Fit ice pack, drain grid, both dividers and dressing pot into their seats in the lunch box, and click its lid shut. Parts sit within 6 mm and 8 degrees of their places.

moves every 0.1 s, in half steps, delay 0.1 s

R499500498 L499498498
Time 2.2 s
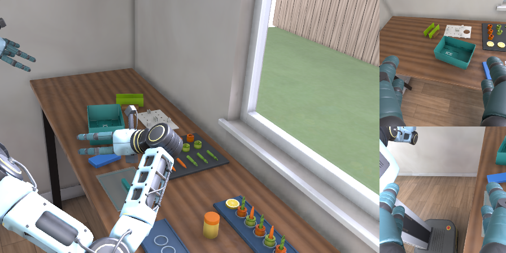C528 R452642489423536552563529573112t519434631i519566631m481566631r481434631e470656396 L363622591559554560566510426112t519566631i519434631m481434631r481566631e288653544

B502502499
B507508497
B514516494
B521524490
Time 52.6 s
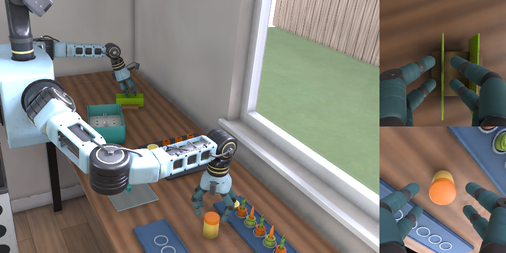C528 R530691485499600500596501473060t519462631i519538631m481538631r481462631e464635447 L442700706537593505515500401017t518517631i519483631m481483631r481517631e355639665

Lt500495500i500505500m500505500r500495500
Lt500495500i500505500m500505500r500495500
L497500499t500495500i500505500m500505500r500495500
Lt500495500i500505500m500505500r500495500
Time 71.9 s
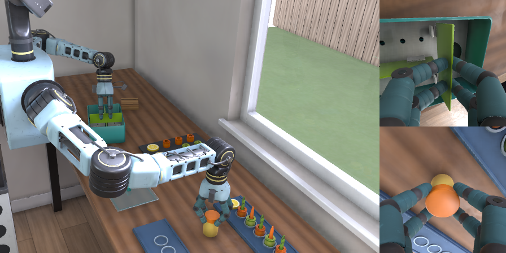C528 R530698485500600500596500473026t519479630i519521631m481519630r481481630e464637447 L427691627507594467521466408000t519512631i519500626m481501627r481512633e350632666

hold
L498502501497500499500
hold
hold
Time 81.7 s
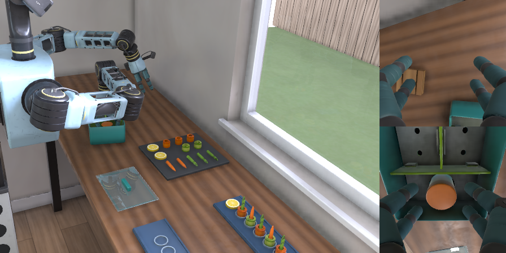C528 R431692617500600500597500525061t518460631i519537631m481538631r481461631e460639546 L463671671535591524525516404081t519549631i519451631m481451631r481549631e368628666

R559432457526492489500r500501500
R581454444534488488500t500501500r500501500 L500502482
R591472437537486484500 L501504462
R596480432538484481500 L500510433498498501500
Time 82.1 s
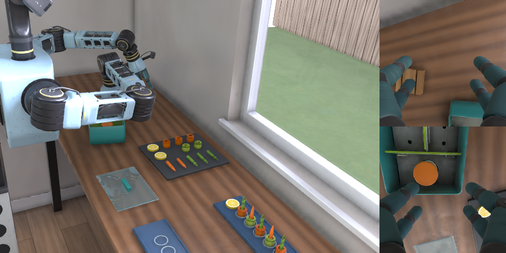C528 R441681611505599515595490529060t519462631i519538631m481538631r481461631e470634537 L463672670535591524525515404081t519549631i519451631m481451631r481549631e368628666

R599482430536482478500 L498514407496498500500
R605482428526482476500e548492367 L498518385493496499500
R608482426517482476500e534482376 L499520369488496499500
R611482427505484478500 L499522360485494496500
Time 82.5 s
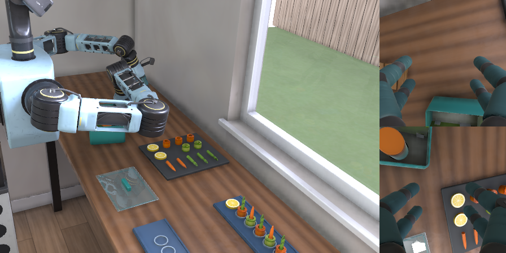C528 R458678600515592535590473535060t519462631i519538631m481538631r481462631e482634514 L463674654534591522527513405081t519549631i519451631m481451631r481549631e371630666

R614482428496484478500 L498524358480494492500
R614482428489486479500 L498524356479494488500
R614480428486486480500 L497522359476496487500e538520486
R612480429482486482500 L496524357475496490500
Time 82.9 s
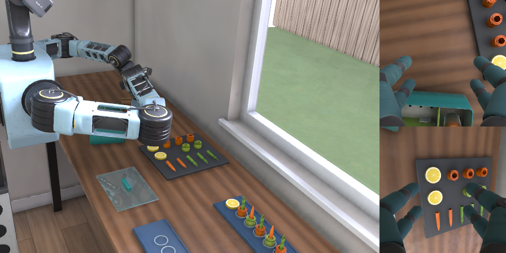C528 R478675588523591536582462544060t519462631i519538631m481538631r481462631e485631497 L463678630538591514531502405081t519549631i519451631m481451631r481549631e377633664

R614480428478484482500 L498524358476496492500
R615480430476484483500 L498526356478494495500
R615482430476486483500 L498524358479494497500
R613480430480486483500e494480461 L498522358479494502500
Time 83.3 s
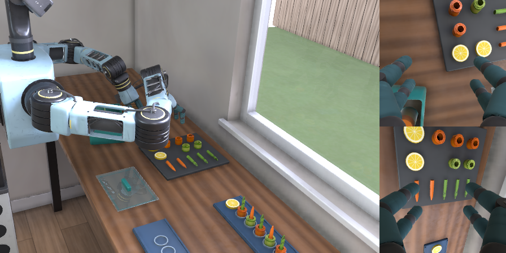C528 R497672576529592527573461556060t519462631i519538631m481538631r481462631e484627486 L463683606542591503533488407081t519549631i519451631m481451631r481549631e386638660

R612480429486486485500e491482455 L498522358480494505500
R603484433491488487500e491486460 L500522357484494512500
R592488438495492489500 L499522355490492521500
R569502455 L499522355496492529500
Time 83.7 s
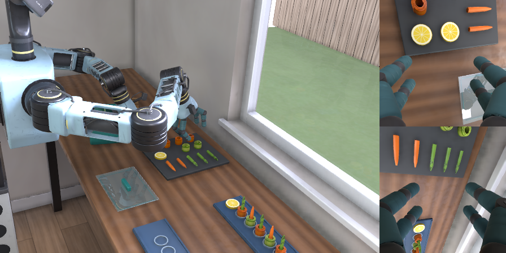C528 R516669565534591522565460564060t519462631i519538631m481538631r481462631e483624478 L464687582538592495538480410081t519549631i519451631m481451631r481549631e400643650

R547512470 L499524355502490535500
R523516484 L500526357505490538500
R508510494 L499530360508492538500
L498534371507494532500
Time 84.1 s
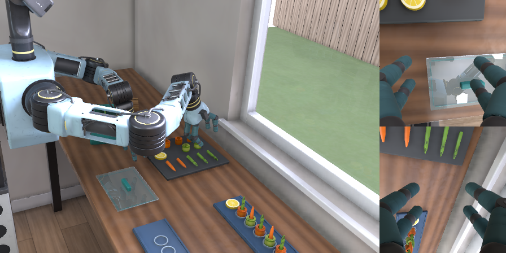C528 R525671560536591522564459565060t519462631i519538631m481538631r481462631e482625475 L464692558518598498546490412081t519549631i519451631m481451631r481549631e417645629

L497540386507496523500
L497540414504496512500
L497540445
L498528474
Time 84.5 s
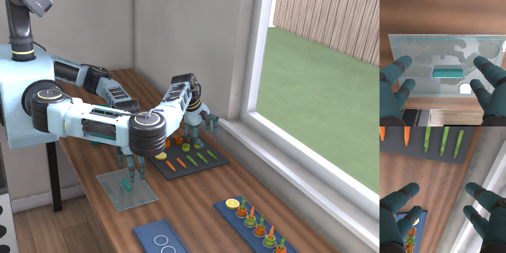C528 R525671559536591522564459565060t519462631i519538631m481538631r481462631e482625475 L464698539504600503550500413081t519549631i519451631m481451631r481549631e424646606

L499516489
hold
L497500499
hold
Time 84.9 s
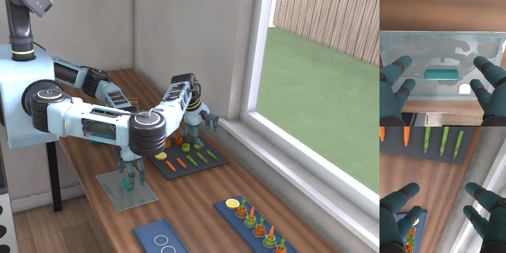C528 R525671560536591522564459565060t519462631i519538631m481538631r481462631e482625475 L465701537505600503550500413081t519549631i519451631m481451631r481549631e424647602

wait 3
R495498503 L497500504
R494498505 L496500504
hold
hold
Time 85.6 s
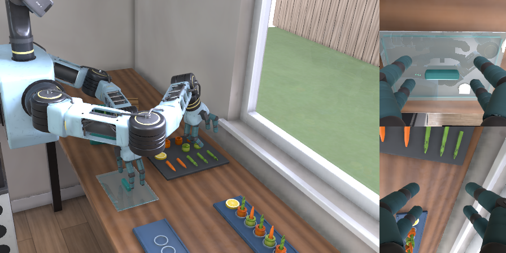C528 R524671560536591522564459565060t519462631i519538631m481538631r481462631e482625475 L464701537505600502550500413081t519549631i519451631m481451631r481549631e424647603

hold
L498498501
R497498499
L498500501t500494500i500507500m500508500r500493500
L499512503t500489500i500511500m500513500r500488500
L499524503501500502500t500489500i500511500
L499530503t500489500i500511500m500512500r500489500
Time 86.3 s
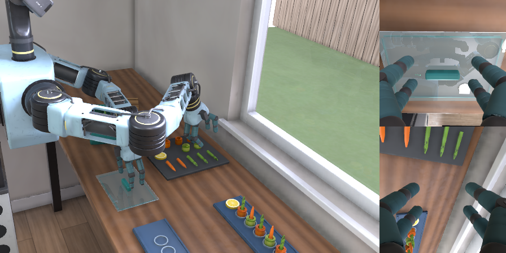C528 R524671560536591522564459565060t519462631i519538631m481538631r481462631e482625475 L464702538505600502550500413071t519543631i519456631m481457631r481544631e424647603

L496528502t500499500i500501500m500502500r500499500
L496522502t500493499i500511499m500511499r500489499
L496516502m500511499r500489499
L498508501t500492498i500512498m500513498r500486498
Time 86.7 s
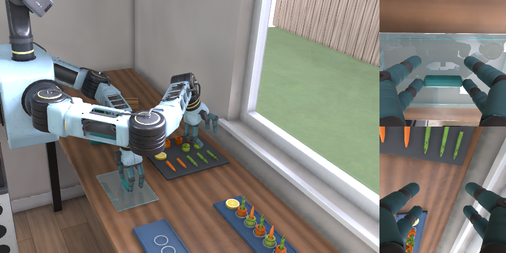C528 R524671560536591522564459565060t519462631i519538631m481538631r481462631e482625475 L464706538504600503550501413055t519535631i519464631m481464631r481537631e423649602

Lt500495499i500508498m500514498r500486498
Lt500496500i500506499m500516498r500484498
Lt500497500i500505499m500517498r500483498
Lt500497499i500505499m500518497r500482497
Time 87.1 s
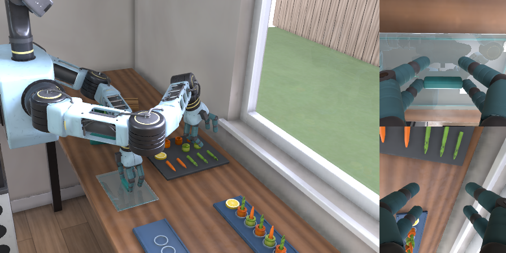C528 R524671560536591522564459565060t519462631i519538631m481538631r481462631e482625475 L464707538504600503550500413035t519527630i519476629m481465631r481536631e423649602

Lt500504501i500493502m500506500r500493500
Li500491502m500507500r500492500
Lm500508500r500490500
L497494504m500509500r500489500
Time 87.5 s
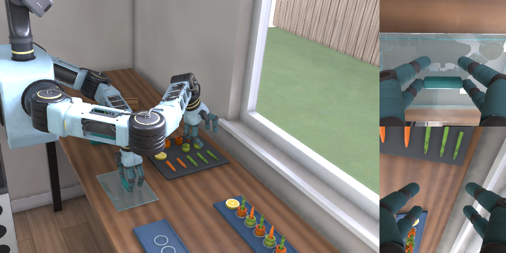C528 R524671560536591522564459565060t519462631i519538631m481538631r481462631e482625475 L464707538504600503550500413038t519529631i519474630m481465631r481536631e423649602

L497478504m500511500r500488500
L495454512m500512499r500486499
L489428523499502498500m500513499r500486498
L480416546500504500500m500514498r500485498e501480551
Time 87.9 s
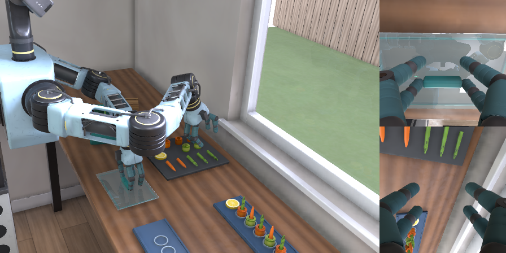C528 R524671560536591522564459565060t519462631i519538631m481538631r481462631e482625475 L464704538504600503550500413043t519530631i519470631m481464632r481536632e423648603

L472414570500508500500m500515498r500484497
L466426593500510500500m500517498r500483497
L461440611501510502500m500518497r500482497e477468612
L457458620501510502500m500519497r500481497e467468617
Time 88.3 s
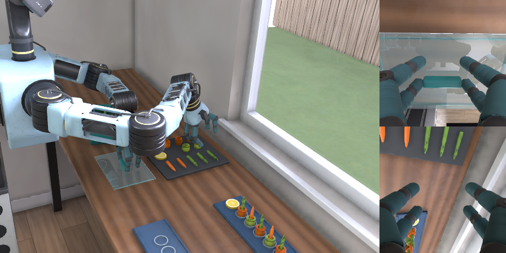C528 R524671560536591522564459565060t519462631i519538631m481538631r481462631e482625475 L461691548505600502547499412044t519530631i519470631m481464632r481535632e423645614

L453472626501510502500m500520496r500481496e452474620
L451482627501512502500m500521496r500480496
L452486629501512502500m500522495r500479495
L452488629501512502500m500523495r500478495
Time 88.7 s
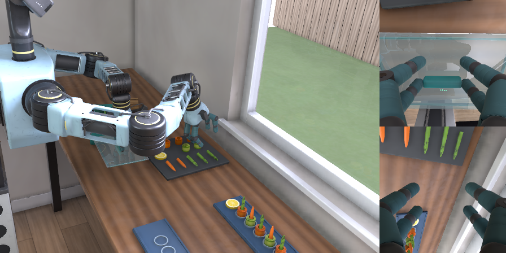C528 R524671560536591522564459565060t519462631i519538631m481538631r481462631e482625475 L454685568505600501541499409044t519530631i519470631m481464632r481535632e415641634

L452490629501510502500m500524495r500477495
L452492629502510504500m500525494r500476494
L452492629504512503500r500475494
L452492629503512501500m500526493r500475493
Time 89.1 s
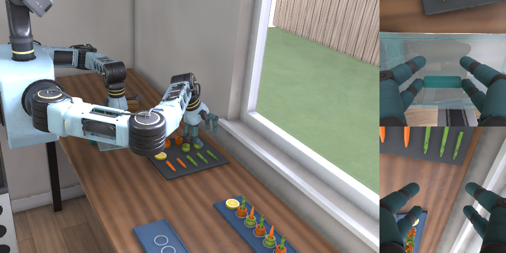C528 R524671560536591522564459565060t519462631i519538631m481538631r481462631e482625475 L446684589505600501535499406044t519530631i519470631m481465632r481535632e400639651

L452492629501512502500m500527493r500474493
L452494629501510502500m500528493r500473493
L451496627501510502500m500529492r500472492
L454498619m500530492r500471492
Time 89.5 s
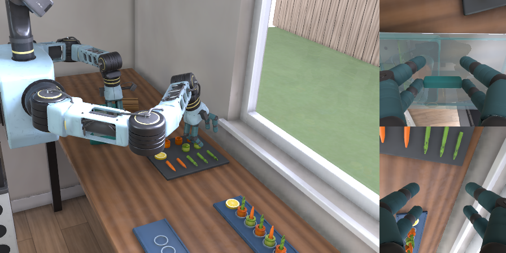C528 R524671560536591522564459565060t519462631i519538631m481538631r481462631e482625475 L439682611505600501529499404044t519530631i519470631m481465632r481535632e381636663

L460502607503506501500m500530491r500470491
L469506585m500531491
L478512563m500532490r500469490
L486512538m500533490r500468490
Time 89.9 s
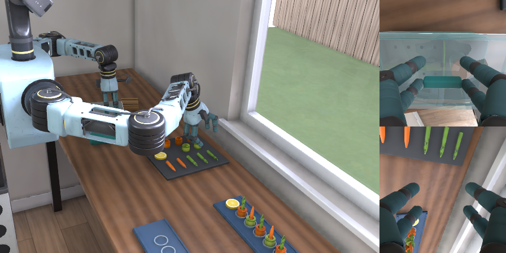C528 R524671560536591522564459565060t519462631i519538631m481538631r481462631e482625475 L432683629505600501525500403044t519530631i519470631m481465632r481535631e363633666

L491506518500500500500m500534490r500467490
Lm500534489r500466489
L497498499m500535489
Lm500536488r500465488
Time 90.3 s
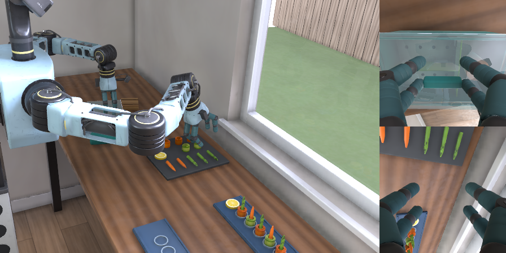C528 R524671560536591522564459565060t519462631i519538631m481538631r481462631e482625475 L430684634505600501525500403044t519530631i519470631m481465632r481535631e358633667

Lr500464488
Lm500537487r500463488
Lm500538486r500463487
Lm500539486r500462487
L500498496r500461486
Lm500540486
Lm500540485r500460485
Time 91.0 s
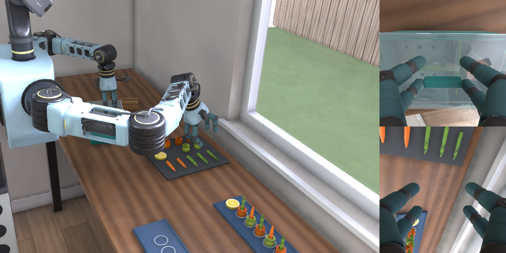C528 R524671560536591522564459565060t519462631i519538631m481538631r481462631e482625475 L430684634505600501525500403044t519530631i519470631m481465631r481535631e358633667

Lm500541485r500459485
hold
Lm500542485r500458485
L497500499m500542484r500458484
L496502502m500543484r500457484
L495508503
L496512502
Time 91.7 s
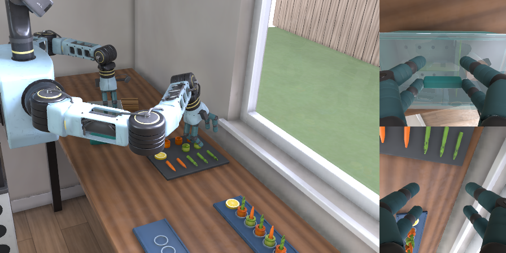C528 R524671560536591522564459565060t519462631i519538631m481538631r481462631e482625475 L430685634505600501525500403044t519530631i519470631m481465632r481535631e359633667

L497516499
L497516499
L497516499
L497518499
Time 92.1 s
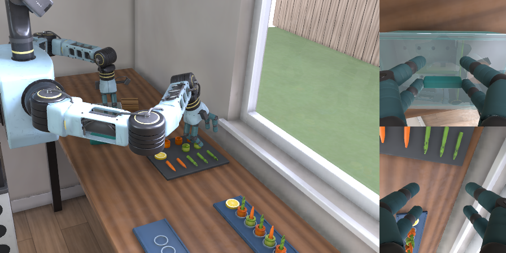C528 R524671560536591522564459565060t519462631i519538631m481538631r481462631e482625475 L430687634505600501525500403044t519530631i519470631m481465632r481535631e358633666

L497524499
L497534499
L497542499
L498540501
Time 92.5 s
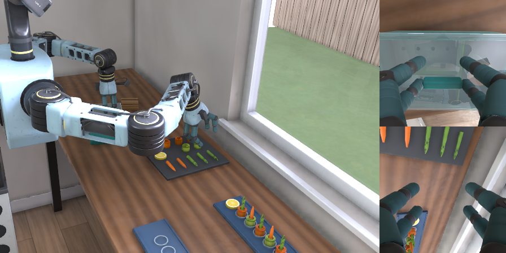C528 R524671560536591522564459565060t519462631i519538631m481538631r481462631e482625475 L430689634504600501525500403044t519530631i519470631m481465631r481534631e358634666

hold
hold
L497528504
L497510504
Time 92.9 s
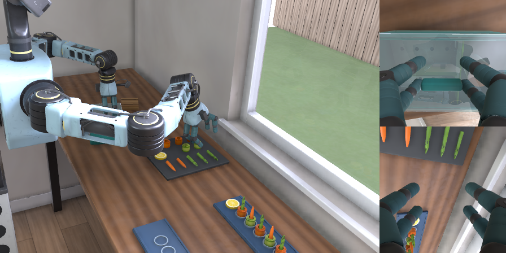C528 R524671560536591522564459565060t519462631i519538631m481538631r481462631e482625475 L430690634503600501525500403044t519530631i519470631m481464631r481533631e359634666

L497492504
L497490504
L496490502
hold
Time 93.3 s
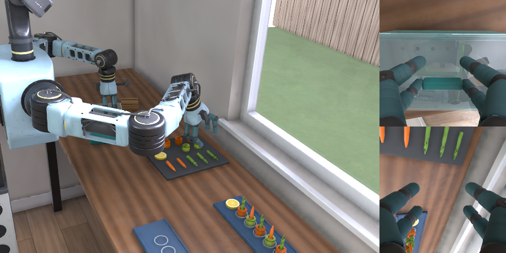C528 R524671560536591522564459565060t519462631i519538631m481538631r481462631e482625475 L430689634504600501525500403044t519530631i519470631m481465631r481535631e359634666

hold
L496494497500500500500
hold
L499496498t500508500i500492500m500537487r500463487
L499500498t500519500i500480500m500526494r500474494
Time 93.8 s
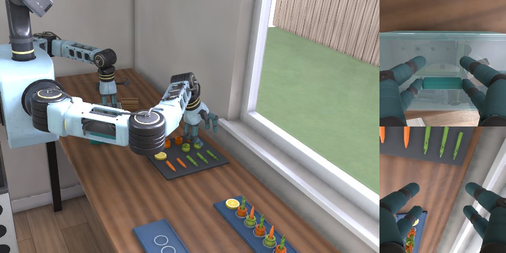C528 R524671560536591522564459565060t519462631i519538631m481538631r481462631e482625475 L430689634505600501525500403044t519530631i519470631m481465632r481535631e358634666

Lt500526500i500473500m500515501r500485501
L499486498m500511502r500489502
L497466499m500507502r500494502
L494438501m500503502r500498502
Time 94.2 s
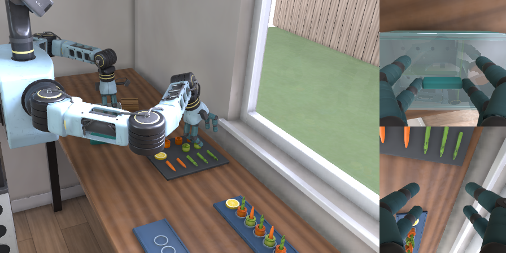C528 R524671560536591522564459565060t519462631i519538631m481538631r481462631e482625475 L430688634504600501525500403091t519554631i519447632m481464633r481535633e358634666

L486412507m500499501r500502501
L462402519t500501500m500489500r500512500
L441406534m500479497r500521497
L428424545m500480496r500520496
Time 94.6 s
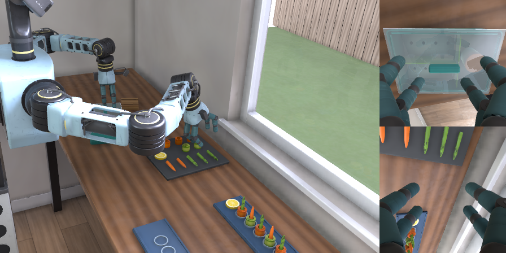C528 R524671560536591522564459565060t519462631i519538631m481538631r481462631e482625475 L428676636505600501525500403099t519558631i519442631m481463635r481537635e356630667

L423444547m500486497
L433462540m500492498r500507498
L450474529
L470484517
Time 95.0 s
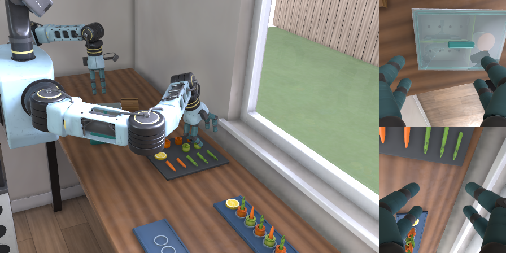C528 R524671560536591522564459565060t519462631i519538631m481538631r481462631e482625475 L416665643505600501525500403100t519558631i519442631m481444632r481556631e341625665

hold
Lr500501500
L497500499
hold
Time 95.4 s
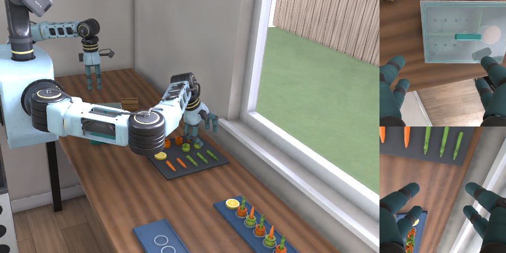C528 R524671560536591522564459565060t519462631i519538631m481538631r481462631e482625475 L413663645504600501525500403100t519558631i519442631m481442631r481557631e337623664

hold
hold
hold
hold
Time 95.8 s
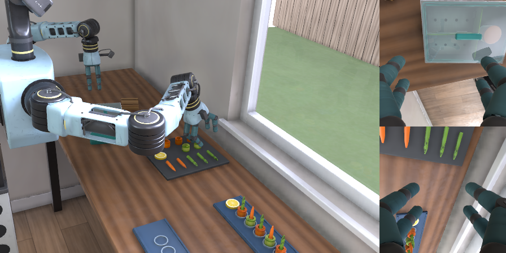C528 R524671560536591522564459565060t519462631i519538631m481538631r481462631e482625475 L412663645504600501525500403100t519558631i519442631m481442631r481558631e337623664

hold
hold
hold
hold
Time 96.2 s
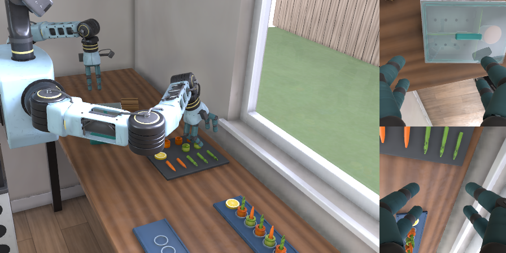C528 R524671560536591522564459565060t519462631i519538631m481538631r481462631e482625475 L412663645504600501525500403100t519558631i519442631m481442631r481558631e337623664

done
